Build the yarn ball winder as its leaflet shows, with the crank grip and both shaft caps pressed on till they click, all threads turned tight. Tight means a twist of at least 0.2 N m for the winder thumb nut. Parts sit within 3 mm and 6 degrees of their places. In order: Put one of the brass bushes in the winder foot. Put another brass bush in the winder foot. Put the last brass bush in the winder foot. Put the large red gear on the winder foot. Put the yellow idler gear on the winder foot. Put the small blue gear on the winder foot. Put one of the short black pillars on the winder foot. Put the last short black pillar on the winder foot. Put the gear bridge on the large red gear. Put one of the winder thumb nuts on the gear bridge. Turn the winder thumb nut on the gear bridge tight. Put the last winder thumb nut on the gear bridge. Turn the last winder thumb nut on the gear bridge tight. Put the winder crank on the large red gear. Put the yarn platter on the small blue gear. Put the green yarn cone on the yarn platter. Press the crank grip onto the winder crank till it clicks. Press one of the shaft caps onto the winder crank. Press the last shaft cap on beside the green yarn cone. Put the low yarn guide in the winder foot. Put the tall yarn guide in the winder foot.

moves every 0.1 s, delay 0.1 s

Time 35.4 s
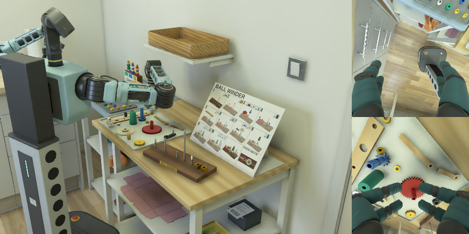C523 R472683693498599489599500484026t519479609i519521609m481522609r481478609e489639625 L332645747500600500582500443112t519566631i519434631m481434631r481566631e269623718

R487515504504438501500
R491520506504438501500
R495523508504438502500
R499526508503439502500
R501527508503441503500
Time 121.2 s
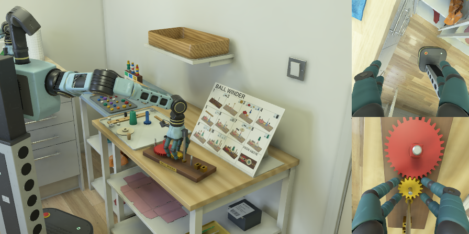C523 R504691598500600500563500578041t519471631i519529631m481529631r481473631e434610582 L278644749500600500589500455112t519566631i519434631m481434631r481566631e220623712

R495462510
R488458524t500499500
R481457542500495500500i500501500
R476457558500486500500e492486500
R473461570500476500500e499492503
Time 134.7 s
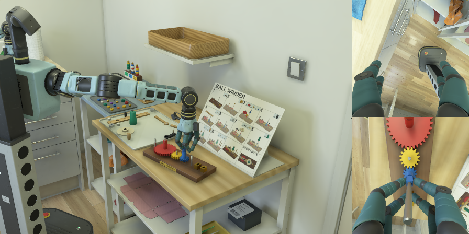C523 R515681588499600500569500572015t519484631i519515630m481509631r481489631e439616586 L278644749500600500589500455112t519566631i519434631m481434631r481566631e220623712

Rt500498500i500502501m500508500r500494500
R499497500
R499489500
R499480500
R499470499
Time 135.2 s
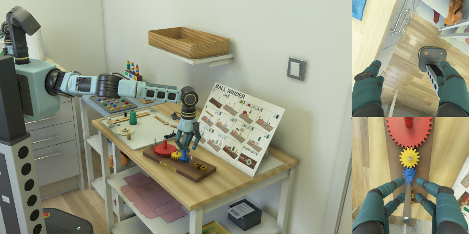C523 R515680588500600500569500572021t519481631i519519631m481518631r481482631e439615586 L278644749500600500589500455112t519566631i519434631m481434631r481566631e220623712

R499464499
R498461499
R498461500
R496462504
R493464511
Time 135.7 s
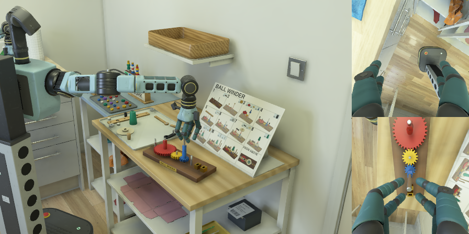C523 R515668588500600500569500572021t519481631i519519631m481518631r481482631e438612586 L278644749500600500589500455112t519566631i519434631m481434631r481566631e220623712

R483467527
R474470544500499499500
R465476561501493500500e481485487
R460482572501486500500e485490490
R459491579501478500500
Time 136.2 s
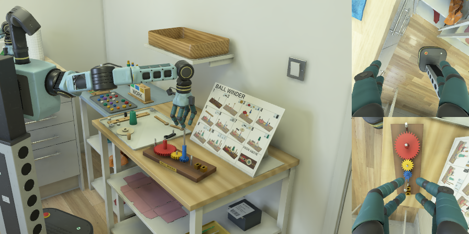C523 R509656599500600499568500573021t519481631i519519631m481518631r481482631e434606583 L278644749500600500589500455112t519566631i519434631m481434631r481566631e220623712

R460499582501473500500
R461507583501470500500
R462513584501468501500
R462518584501467501500
R462521583501467501500e527521521
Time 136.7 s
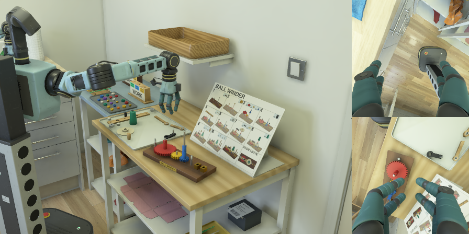C523 R494655629501600499541500591021t519481631i519519631m481518631r481482631e433605583 L278644749500600500589500455112t519566631i519434631m481434631r481566631e220623712

R463524583501467501500
R463525582501468501500
R463526582502468500500
R462527581502468500500
R460526581502468500500
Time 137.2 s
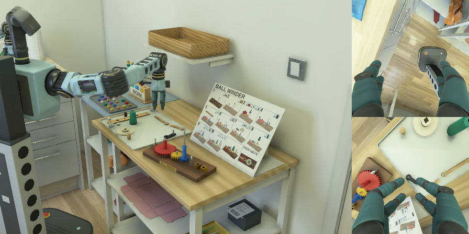C523 R481664660500600499500501600021t519481631i519519631m481518631r481482631e445615594 L278644749500600500589500455112t519566631i519434631m481434631r481566631e220623712

R460526580502468500500
R459525580501468500500e516564572
R459525580501468500500e508553576
R458525580501468500500
R458526579501469500500e496527575
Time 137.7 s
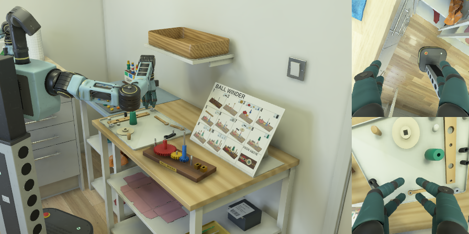C523 R466675690500600500459500591021t519481631i519519631m481518631r481482631e454639618 L278644749500600500589500455112t519566631i519434631m481434631r481566631e220623712

R459526576501473499500
R461527572501479499500
R465526564501487499500
R471526555
R477523543
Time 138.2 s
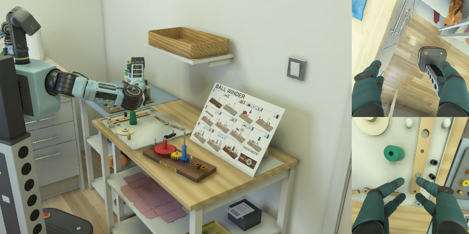C523 R450686721500600499431500572021t519481631i519519631m481518631r481482631e449649649 L278645749500600500589500455112t519566631i519434631m481434631r481566631e220623712

R483521532501499500500
R489519521
R493517513
R496512507
hold
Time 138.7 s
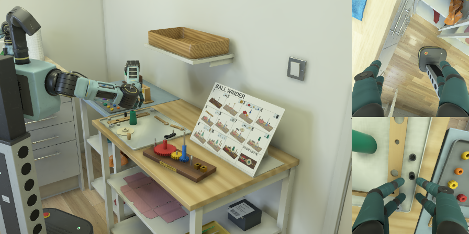C523 R445693732500600500430500571021t519481631i519519631m481518631r481482631e445651657 L278645749500600500589500455112t519566631i519434631m481434631r481566631e220623712

hold
hold
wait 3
R501499498
hold
hold
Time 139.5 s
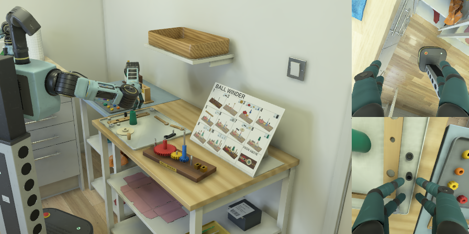C523 R444695733500600500430500571021t519481631i519519631m481518631r481482631e445652657 L278645749500600500589500455112t519566631i519434631m481434631r481566631e220623712

hold
R501500499
hold
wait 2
R499505498
R499510497500500499500
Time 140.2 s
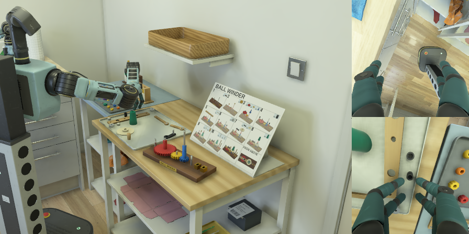C523 R444695733500600500430500571021t519481631i519519631m481518631r481482631e445652657 L278645749500600500589500455112t519566631i519434631m481434631r481566631e220623712

R499514497
R499513497
hold
hold
R500502499
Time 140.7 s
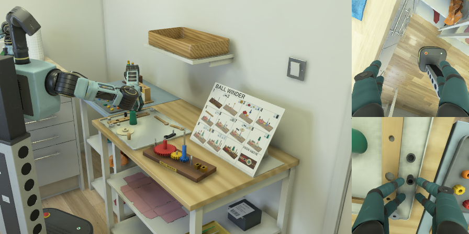C523 R444699732500600500430500571021t519481631i519519631m481518631r481482631e445653656 L278645749500600500589500455112t519566631i519434631m481434631r481566631e220623712

hold
hold
hold
R500499499t500504500i500495500m500495500r500504500
hold
Rt500504500i500495500
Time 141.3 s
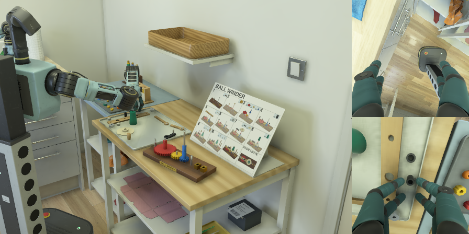C523 R444699732500600500430500571017t519483631i519517631m481516631r481484631e444654656 L278645749500600500589500455112t519566631i519434631m481434631r481566631e220623712

Rt500504500i500495500m500495500r500504500
Rt500499500i500499500m500495500r500504500
Rm500495500r500504500
Rm500495500r500504500
Rm500495500r500504500
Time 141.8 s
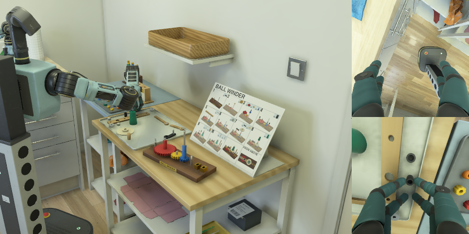C523 R444699732500600500430500571014t519484631i519514632m481510631r481489631e444653656 L278645749500600500589500455112t519566631i519434631m481434631r481566631e220623712

Rm500495500r500504500
Rr500504500
Rr500504500
Rt500503499i500494498m500495497r500504498
Rt500506498i500490496m500491495r500508496
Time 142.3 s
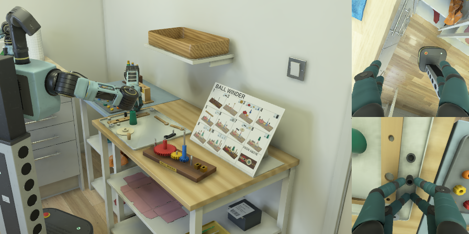C523 R444699732500600500430500571014t519483631i519514631m481506632r481492631e444653656 L278645749500600500589500455112t519566631i519434631m481434631r481566631e220623712

hold
Ri500492497
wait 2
R500495499
R500489498500498500500
R500479496500492500500
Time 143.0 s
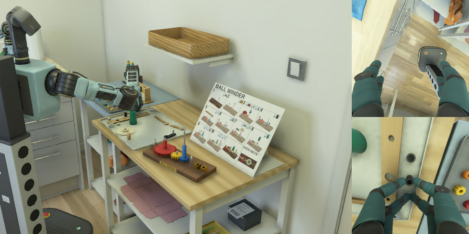C523 R444699732500600500430500571011t519484630i519512631m481505631r481493631e444653656 L278645749500600500589500455112t519566631i519434631m481434631r481566631e220623712

R500468492500484500500
R500454484500471500500
R500443474500459500500e518467481
R501439461500450500500e522460470
R502441449499446500500e524454456
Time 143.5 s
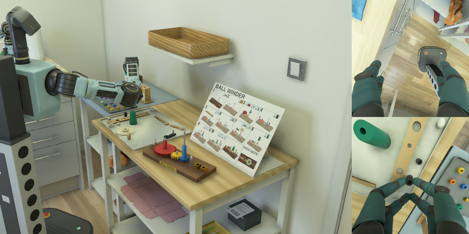C523 R444684728501600501412500547011t519484630i519512631m481505631r481493631e447648654 L278645749500600500589500455112t519566631i519434631m481434631r481566631e220623712

R503449438499444500500e520463447
R504460430498444500500e515472439
R505474427498446501500e509480434
R506488429498450501500
R505502439498457501500
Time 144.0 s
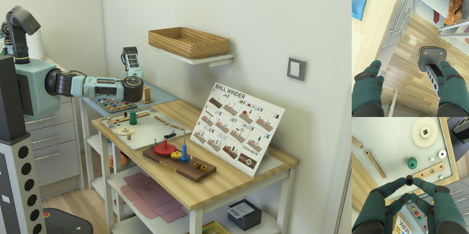C523 R446667702500600501404501472011t519484630i519512631m481505631r481493631e455634629 L278644749500600500589500455112t519566631i519434631m481434631r481566631e220622712

R504513451499464500500
R502517467499474500500
R501518480499483500500
R500513490
hold
